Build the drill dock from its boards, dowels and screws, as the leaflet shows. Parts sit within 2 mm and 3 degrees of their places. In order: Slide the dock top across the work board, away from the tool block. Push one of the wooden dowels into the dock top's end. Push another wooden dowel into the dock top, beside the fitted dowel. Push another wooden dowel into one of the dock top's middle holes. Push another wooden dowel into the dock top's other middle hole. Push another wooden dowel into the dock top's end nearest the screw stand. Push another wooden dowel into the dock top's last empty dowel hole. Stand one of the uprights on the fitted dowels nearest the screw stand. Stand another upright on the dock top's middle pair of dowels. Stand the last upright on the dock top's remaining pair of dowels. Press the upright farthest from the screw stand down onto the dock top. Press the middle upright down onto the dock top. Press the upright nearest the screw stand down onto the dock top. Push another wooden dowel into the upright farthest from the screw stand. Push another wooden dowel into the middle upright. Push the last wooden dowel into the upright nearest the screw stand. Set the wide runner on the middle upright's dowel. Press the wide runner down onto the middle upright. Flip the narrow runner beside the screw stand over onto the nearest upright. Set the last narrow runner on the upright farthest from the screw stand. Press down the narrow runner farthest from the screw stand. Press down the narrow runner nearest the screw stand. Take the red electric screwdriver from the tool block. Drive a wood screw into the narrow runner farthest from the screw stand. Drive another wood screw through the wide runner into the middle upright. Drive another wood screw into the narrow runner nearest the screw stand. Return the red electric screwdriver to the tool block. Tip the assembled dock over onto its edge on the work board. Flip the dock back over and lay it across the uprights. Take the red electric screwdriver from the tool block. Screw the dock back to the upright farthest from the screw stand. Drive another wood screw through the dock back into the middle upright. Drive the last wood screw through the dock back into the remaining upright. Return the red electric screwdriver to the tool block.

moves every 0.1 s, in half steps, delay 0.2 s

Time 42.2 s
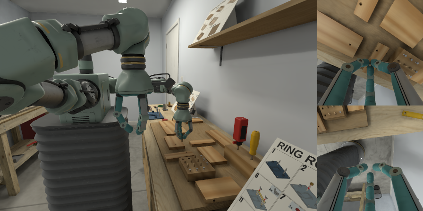C513 R485537348500600500454500411016t500484647i514508646m486508646e438502302 L531585441500600499594499467005t500510647i509495647m491495646e501525506

L468504642
L468502642
L470502642
L470502640
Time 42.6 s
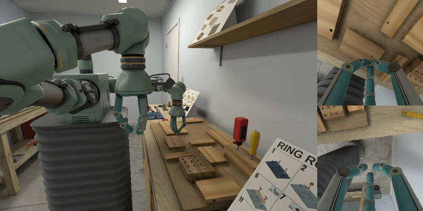C513 R485537348500600500454500411016t500484647i514508646m486508646e438502302 L526586464500600499594500467005t500510647i509495647m491495646e496525528

L470502640
L468502640
L468502642
L468504642
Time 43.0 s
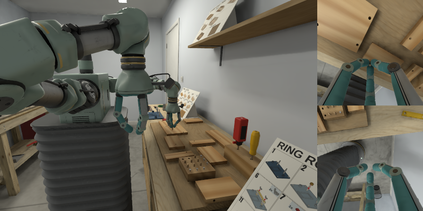C513 R485537348500600500454500411016t500484647i514508646m486508646e438502302 L522587487500600499594500467005t500510647i509495647m491495646e486524547

L470504642
L468504642
L470504642
L470502640
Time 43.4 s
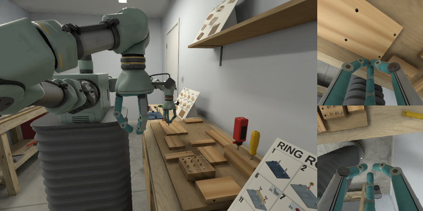C513 R485537348500600500454500411016t500484647i514508646m486508646e438502302 L518588509500600499594500466005t500510647i509495647m491495646e473523563

L470502640
L468502640
L468504640
L470504640
